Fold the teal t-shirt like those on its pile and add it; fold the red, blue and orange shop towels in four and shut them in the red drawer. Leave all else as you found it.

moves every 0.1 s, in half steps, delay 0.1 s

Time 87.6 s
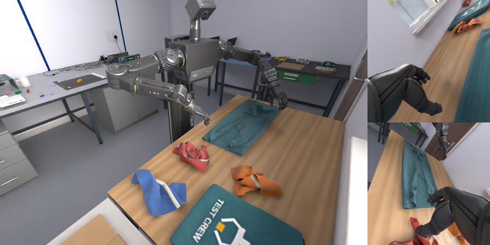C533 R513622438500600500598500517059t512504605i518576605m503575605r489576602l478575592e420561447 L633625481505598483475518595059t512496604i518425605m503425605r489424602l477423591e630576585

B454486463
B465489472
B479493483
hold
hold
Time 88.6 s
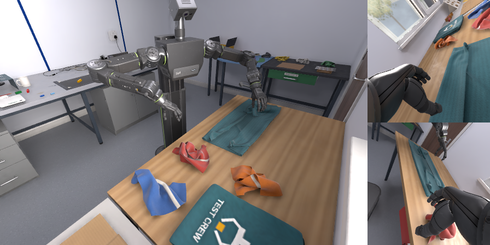C533 R482622451500600500600500505059t512504605i518576605m503575605r489576602l478575592e391561471 L607625479503598483486518597059t512496604i518425605m503425605r489424602l477423591e615577583

hold
hold
hold
R498498503
hold
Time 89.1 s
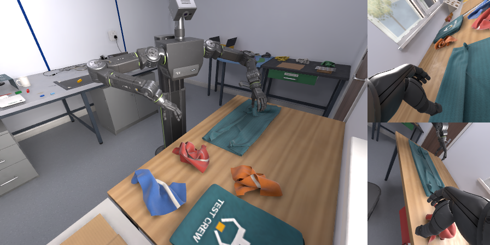C533 R482622451500600500600500505059t512504605i518576605m503575605r489576602l478575592e391561471 L607625479503598483486518597059t512496604i518425605m503425605r489424602l477423591e615577583

R502500501 L498500499
R524504498 L488504481502498501500
R555508498i500499500l499502499 L473508459504498500500
R578512498 L462514438508496502500
R585514497m500499500r500499500 L459516429509496501500
